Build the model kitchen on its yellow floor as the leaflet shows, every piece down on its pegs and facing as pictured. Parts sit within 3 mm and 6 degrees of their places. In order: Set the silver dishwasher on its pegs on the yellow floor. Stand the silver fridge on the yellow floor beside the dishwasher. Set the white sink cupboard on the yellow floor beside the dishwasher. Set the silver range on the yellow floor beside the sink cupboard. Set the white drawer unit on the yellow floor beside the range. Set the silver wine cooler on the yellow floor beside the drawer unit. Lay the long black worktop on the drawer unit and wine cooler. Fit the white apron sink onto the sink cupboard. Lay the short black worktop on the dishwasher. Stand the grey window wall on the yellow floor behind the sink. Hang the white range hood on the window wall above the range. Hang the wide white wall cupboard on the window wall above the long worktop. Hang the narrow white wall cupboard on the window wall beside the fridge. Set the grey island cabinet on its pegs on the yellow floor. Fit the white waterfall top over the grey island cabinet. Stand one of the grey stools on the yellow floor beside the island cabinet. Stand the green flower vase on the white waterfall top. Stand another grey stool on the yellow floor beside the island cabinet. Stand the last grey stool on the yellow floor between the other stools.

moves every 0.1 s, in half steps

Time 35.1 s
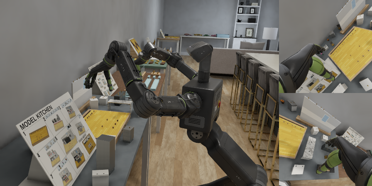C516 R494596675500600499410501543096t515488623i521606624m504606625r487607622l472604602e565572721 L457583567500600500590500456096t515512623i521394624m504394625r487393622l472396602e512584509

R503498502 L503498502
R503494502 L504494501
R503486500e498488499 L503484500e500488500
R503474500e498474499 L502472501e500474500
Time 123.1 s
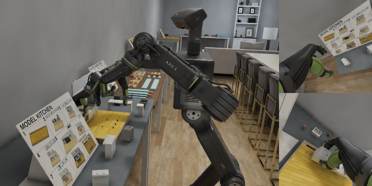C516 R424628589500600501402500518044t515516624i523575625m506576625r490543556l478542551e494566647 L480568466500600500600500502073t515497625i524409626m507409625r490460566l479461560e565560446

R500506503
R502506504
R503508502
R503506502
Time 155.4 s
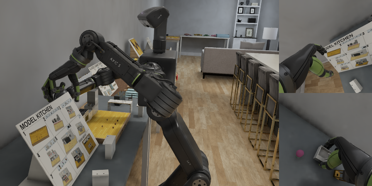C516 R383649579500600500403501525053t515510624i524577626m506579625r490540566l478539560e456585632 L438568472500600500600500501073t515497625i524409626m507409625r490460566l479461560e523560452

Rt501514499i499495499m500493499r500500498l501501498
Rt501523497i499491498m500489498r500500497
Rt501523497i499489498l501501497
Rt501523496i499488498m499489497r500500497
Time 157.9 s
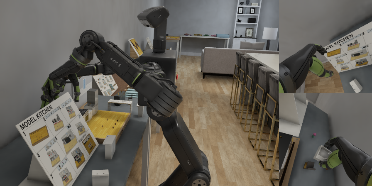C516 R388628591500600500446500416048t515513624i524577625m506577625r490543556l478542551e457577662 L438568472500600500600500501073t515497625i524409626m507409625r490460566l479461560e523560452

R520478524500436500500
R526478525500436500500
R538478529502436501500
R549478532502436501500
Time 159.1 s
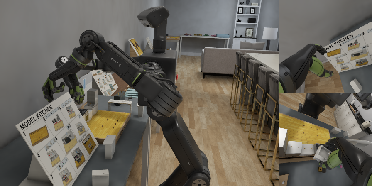C516 R419615611500600499581500441048t515513624i524577625m506577625r490543556l478542551e457574665 L438568472500600500600500501073t515497625i524409626m507409625r490460566l479461560e523560452

R558482536503438500500e502458521
R555490533503442500500e502454518
R544506528503454500500e502464514
R531520522500466500500e501478508
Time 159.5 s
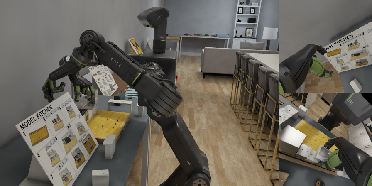C516 R428613617500600500596500474048t515513624i524577625m506577625r490543556l478542551e458565670 L438568472500600500600500501073t515497625i524409626m507409625r490460566l479461560e523560452

R520530514500480500500e499490502
R510532507500490500500e500500500
R505524503e498506496 Le498504499
R503510500
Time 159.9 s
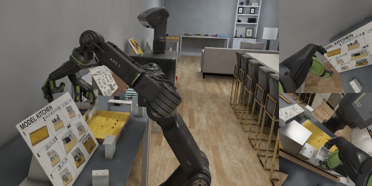C516 R431620619500600500599500484048t515513624i524577625m506577625r490543556l478542551e458565671 L438568472500600500600500501073t515497625i524409626m507409625r490460566l479461560e522561452

hold
R503502502
hold
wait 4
R500498503
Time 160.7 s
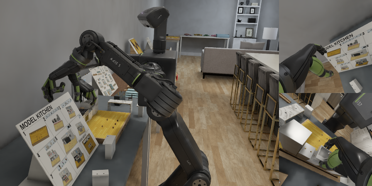C516 R431621618500600500599500483048t515513624i524577625m506577625r490543556l478542551e458565671 L438568472500600500600500501073t515497625i524409626m507409625r490460566l479461560e523560452

R502498504503500500500
R501502506503498500500
R499506504501498498500
R500510503501498498500
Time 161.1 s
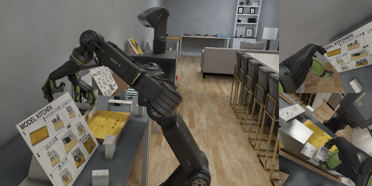C516 R430622619501600501599499484048t515513624i524577625m506577625r490543556l478542551e458565670 L438568472500600500600500501073t515497625i524409626m507409625r490460566l479461560e523560452

R502514504
R502516504
R503514502
R502510501
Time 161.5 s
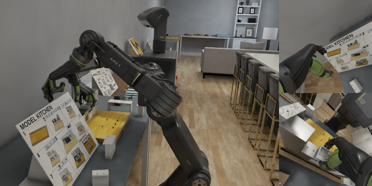C516 R430625619501600501599499485048t515513624i524577625m506577625r490543556l478542551e458567669 L438568472500600500600500501073t515497625i524409626m507409625r490460566l479461560e523560452

R502508501
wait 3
R503498502
hold
R503500502
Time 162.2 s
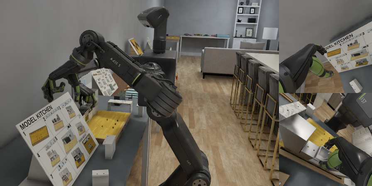C516 R430626619501600501599499485048t515513624i524577625m506577625r490543556l478542551e458568669 L438568472500600500600500501073t515497625i524409626m507409625r490460566l479461560e523560452

R502502501
R502504501
R502506501
R503508502
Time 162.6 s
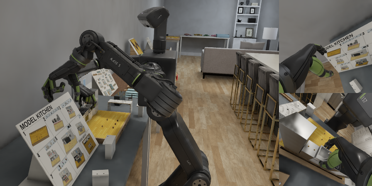C516 R430627619501600501599499485048t515513624i524577625m506577625r490543556l478542551e458569669 L438568472500600500600500501073t515497625i524409626m507409625r490460566l479461560e523560452

R503508502
R502504501
R502502501
hold
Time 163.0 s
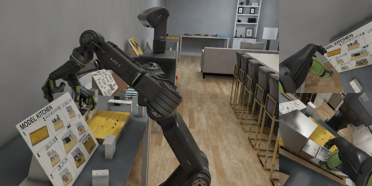C516 R430629619501600501599499485048t515513624i524577625m506577625r490543556l478542551e458570669 L438568472500600500600500501073t515497625i524409626m507409625r490460566l479461560e523560452

hold
Rt500517498i499491499m500492499
Rt500506500i500497500m500497500
Rt500499500i500501500m500501500
Rt500497500i500503500m500503500
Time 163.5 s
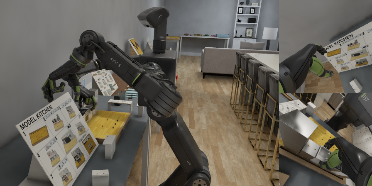C516 R430629619501600501599499485052t515511625i524578626m506578625r490543556l478542551e458570669 L438568472500600500600500501073t515497625i524409626m507409625r490460566l479461560e523560452

Rt500495500i500505500m500505500
Rt500492500i500511500m500510500r500500503l501498502
Rt500495500i500508500m500508500r500499504l500499503
Rt500498500r500498507l501498506
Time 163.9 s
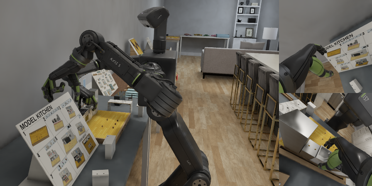C516 R430629619501600501599499485067t515505625i524587626m506587625r490542558l478540553e458570669 L438568472500600500600500501073t515497625i524409626m507409625r490460566l479461560e523560452

Rm500501500r500499504
Rr499500504l500500503
Rr500500502l500500502
Rr500500502l500500502
Rr500500502
Rr500499501 Lt500498500i500502500m500502500
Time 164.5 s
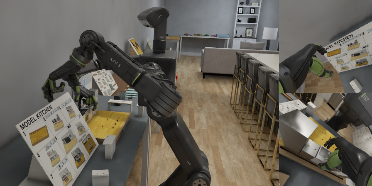C516 R430629619501600501599499485067t515505625i524588626m506588625r490541565l478539559e458570669 L438568472500600500600500501073t515497625i524409626m507409625r490460566l479461560e523560452

R502494501r500499501 Lt500495500i500501500m500503500
R503488502 Lt500498500i500502500m500502500
R503472502 Lt500494500i500503500m500504500r500500499l500500499
R503456502 Lt500501500i500501500m499500500r500499500l501500500
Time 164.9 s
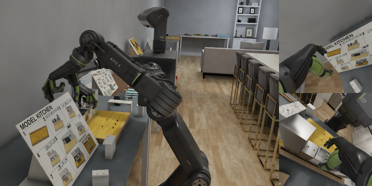C516 R430625619501600501599499485067t515505625i524588626m506588625r490540566l478539559e458568669 L438568472500600500600500501065t515493625i524412626m507413625r490460566l478461559e523560452

R502438501e497462500 Lm500499500r500500501
R503424502500502500500e498446503 Lm500498500r500500501
R508420510500510500500e507438515
R512426521500518500500
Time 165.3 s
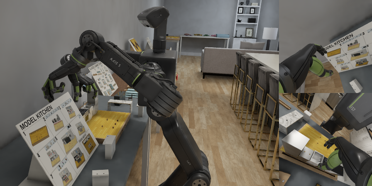C516 R431609621501600502598500480067t515505625i524588626m506588625r490540566l478539559e458558672 L438568472500600500600500501068t515495625i524411626m506411625r490460566l479461560e523560452

R519442535500532500500
R525456549500544500500
R529468559498554499500e557488583
R533472564497560500500e567486586
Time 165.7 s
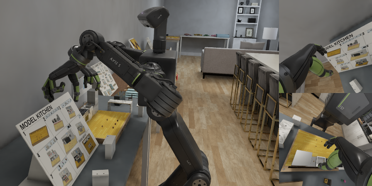C516 R436600632501600501585500447067t515505625i524588626m506588625r490540566l478539559e467553686 L438568473500600500600500501068t515495625i524411626m506411625r490460566l479461560e523560452

R534474563497560500500e577500585
R534476563498560499500e580508578
R533474564500562500500e587500571
R531478563500562500500e593496562
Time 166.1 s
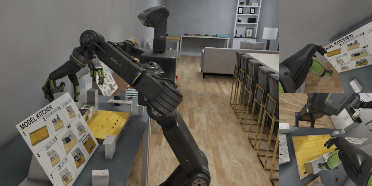C516 R443595645501600500552500414067t515505625i524588626m506588625r490540566l478539559e486553704 L438568473500600500600500501068t515495625i524411626m506411625r490460566l479461560e523560452

R533476564498560499500
R533474564498560499500
R533474564500560500500
R533474564500560500500
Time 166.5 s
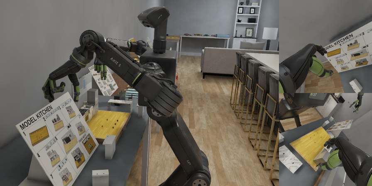C516 R450590660501600500507500400067t515505625i524588626m506588625r490540566l478539559e508553715 L438568473500600500600500501068t515495625i524411626m506411625r490460566l479461560e523560452

R533476562500560500500
R533476562500562500500
R531474563500560500500
R531474563500560500500
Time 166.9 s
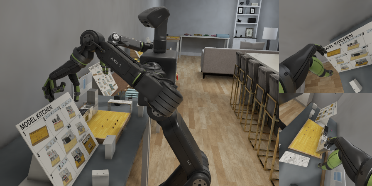C516 R456585673500600499462500408067t515505625i524588626m506588625r490540566l478539559e529557718 L438568473500600500600500501068t515495625i524411626m506411625r490460566l479461560e523560452

R531476563500560500500
R531476563500562500500
R531476563500562500500
R531476563500560500500
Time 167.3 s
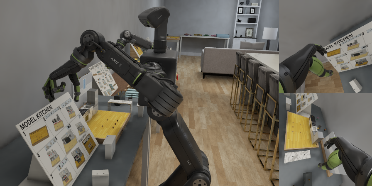C516 R463579687500600499424499435067t515505625i524588626m506588625r490540566l478539559e546561717 L438568473500600500600500501068t515495625i524411626m506411625r490460566l479461560e523560452

R531476563500560500500e549524485
R530476562500560500500e538524487
R529476564500562500500
R530476562501560498500
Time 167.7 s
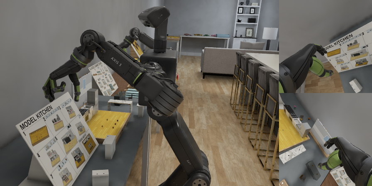C516 R469575700499600499404499471067t515505625i524588626m506588625r490540566l478539559e556566714 L438568473500600500600500501068t515495625i524411626m506411625r490460566l479461560e523560452

R530476562501560498500
R528476561500560500500
R526478554500554500500
R523480548500546500500
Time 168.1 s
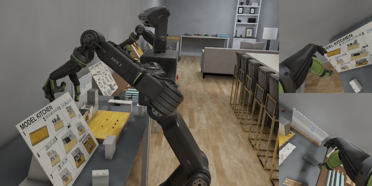C516 R476570713499600500401499515067t515505625i524588626m506588625r490540566l478539559e561567712 L439568473500600500600500501068t515495625i524411626m506411625r490460566l479461560e523560452

R515488535501532498500e497502500
R510492521501520498500
R503496509500510500500
hold
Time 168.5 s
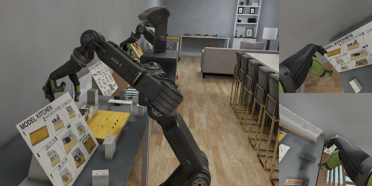C516 R478568718499600500406499533067t515505625i524588626m506588625r490540566l478539559e561567712 L438568473500600500600500501068t515495625i524411626m506411625r490460566l479461560e523560452

hold
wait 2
R496500499 L498500499
R494500498 L497500498
hold
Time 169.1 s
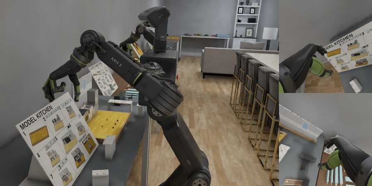C516 R478568718500600500405500533067t515505625i524588626m506588625r490540566l478539559e560567712 L438568472500600500600500501068t515495625i524411626m506411625r490460566l479461560e523560452

hold
L499500502
hold
B500499500
B497495500
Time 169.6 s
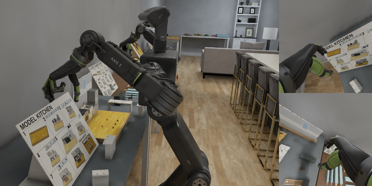C516 R478568718500600500405500533067t515505625i524588626m506588625r490540566l478539559e560567713 L438568473500600500600500501068t515495625i524411626m506411625r490460566l479461560e523560452

B493488500
B489480500
B486472500
B482465500
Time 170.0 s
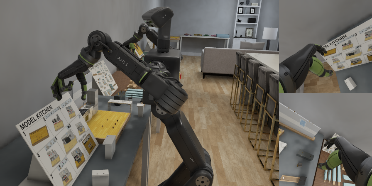C516 R484568727500600500405500532067t515505625i524588626m506588625r490540566l478539559e566567720 L445569481500600500600500501068t515495625i524411626m506411625r490460566l479461560e528560459

B479459500
B476454500
B473449500
B471445501
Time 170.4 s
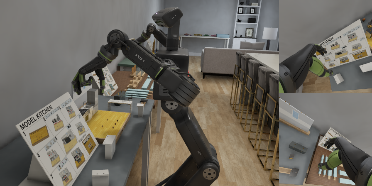C516 R498568746500600500405500533067t515505625i524588626m506588625r490540566l478539559e579567738 L459568500500600500600500501068t515495625i524411626m506411625r490460566l479461560e542560477

B470442501
B469440500
B468438500
B469439500
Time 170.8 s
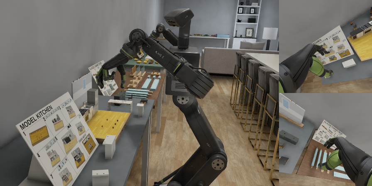C516 R517568770499600500405499532067t515505625i524588626m506588625r490540566l478539559e597567762 L477568525500600500600500502068t515495625i524411626m506411625r490460566l479461560e560560501

B469440500
B469441500
B471445500
B473448500
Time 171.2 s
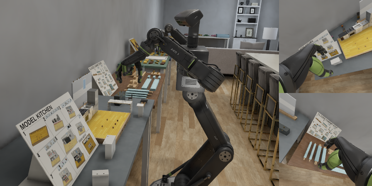C516 R534568794499600500405499532067t515505625i524588626m506588625r490540566l478539559e614567785 L495568548500600500600500502068t515495625i524411626m506411625r490460566l479461560e577560525

B476453501
B478457501
B481464500
R496498495501500498500 B485471500
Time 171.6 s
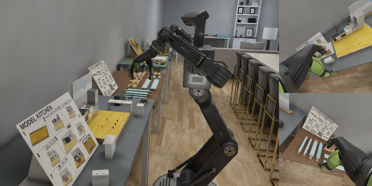C516 R546568810499600500405500532067t515505625i524588626m506588625r490540566l478539559e627567803 L507568565500600499600500502068t515495625i524411626m506411625r490460566l479461560e590560542

B489478500
B493486500
R493498495 B496493500
hold
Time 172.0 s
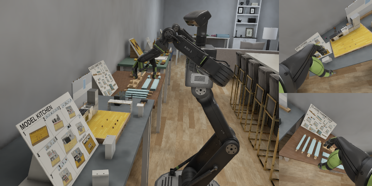C516 R549568815500600500405500532067t515505625i524588626m506588625r490540566l478539559e631567809 L510568569500600500600500502068t515495625i524411626m506411625r490460566l479461560e595560548

hold
hold
hold
hold
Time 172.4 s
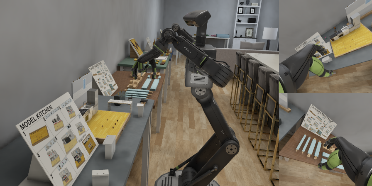C516 R549568814500600500405500532067t515505625i524588626m506588625r490540566l478539559e631567809 L510568568500600500600500502068t515495625i524411626m506411625r490460566l479461560e595560548

hold
hold
hold
hold
hold
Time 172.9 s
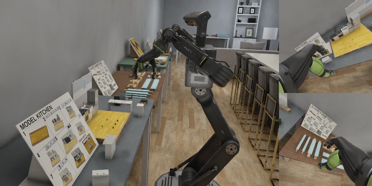C516 R549568814500600500405500532067t515505625i524588626m506588625r490540566l478539559e631567809 L510568569500600500600500502068t515495625i524411626m506411625r490460566l479461560e595560548

L498504513
L494510530
L489520554500502500500
L485530577
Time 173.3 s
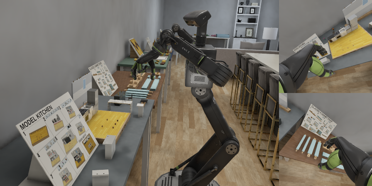C516 R549568814500600500405500532067t515505625i524588626m506588625r490540566l478539559e631567809 L509571575500600500600500501068t515495625i524411626m506411625r490460566l479461560e593559548

L483538598500504500500
L479542610
L479544614500504500500
L480546616502504501500
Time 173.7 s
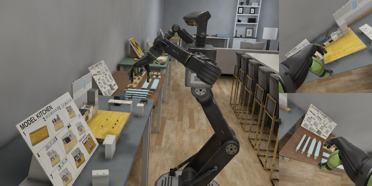C516 R549568814500600500405500532067t515505625i524588626m506588625r490540566l478539559e631567809 L504581601500600499600500498068t515495625i524411626m506411625r490460566l479461560e581558548

L482546614502504501500
L480544613
L480544616500502503500e370514539
L482544614500504503500e373514553
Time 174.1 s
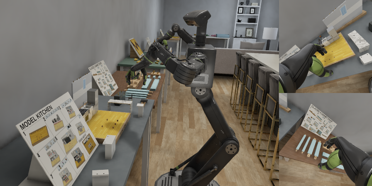C516 R548568814500600500405500532067t515505625i524588626m506588625r490540566l478539559e631567809 L500591627499600500600501496068t515495625i524411626m506411625r490460566l479461560e555560553

L482544614e374516568
L484544611500504500500
L491544611
L500544612502504501500
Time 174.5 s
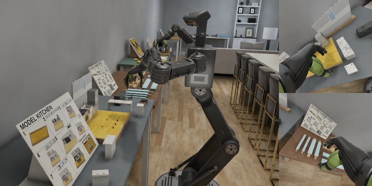C516 R548568814500600500405500532067t515505625i524588626m506588625r490540566l478539559e631567809 L497601652499600500600501493068t515495625i524411626m506411625r490460566l479461560e529565571

L510546612
L521548610500504503500e429530612
L527548609500504503500e442528615
L529546608502504501500e455530617
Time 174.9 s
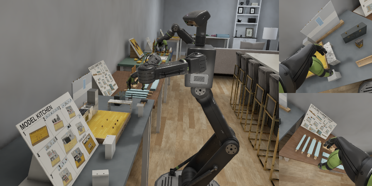C516 R548568815500600500405500532067t515505625i524588626m506588625r490540566l478539559e631567809 L501612676498600500600502491068t515495625i524411626m506411625r490460566l479461560e513572595

L532548608502504501500
L532546605502504501500
L532546605500506500500
L531548607e500530615
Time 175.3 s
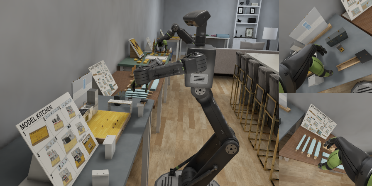C516 R548568815500600500405500532067t515505625i524588626m506588625r490540566l478539559e631567809 L508623701498600499599502487068t515495625i524411626m506411625r490460566l479461560e508580622

L531548607502504501500e510526612
L530546604503504502500e519526606
L528548593502504501500e524526592
L522546576502504501500e528528575
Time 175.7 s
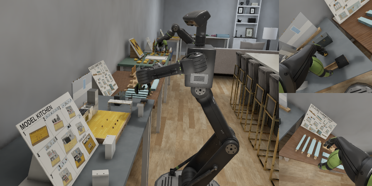C516 R548569815500600500405500532067t515505625i524588626m506588625r490540566l478539559e631567809 L513634723497600500599503485068t515495625i524411626m506411625r490460566l479461560e512586644

L517540553e528534551
L508532530e525538527
L504522512e516528511
L502510501
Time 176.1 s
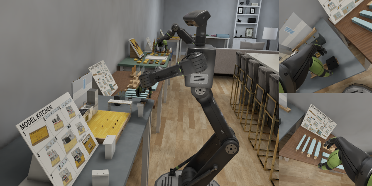C516 R548568814500600500405500532067t515505625i524588626m506588625r490540566l478539559e631567809 L515640729497600500599503484068t515495625i524411626m506411625r490460566l479461560e517593652

hold
hold
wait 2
L502498497
L503496495
